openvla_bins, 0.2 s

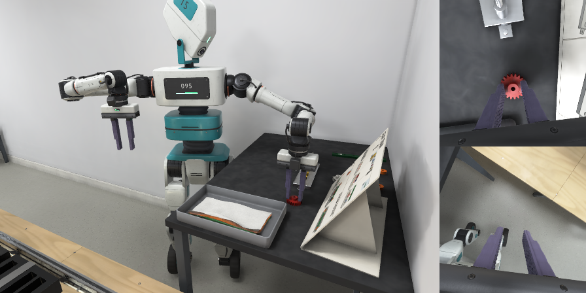R -370 -1 1049, 2 94 35, -100 -1 8, 40. L 270 178 962, 3 94 35, 88 14 -45, 32. Base. Camera 538, -3 -94 -35

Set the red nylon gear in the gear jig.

128 128 128 128 128 128 79 128 128 128 128 128 128 0 128 128 128
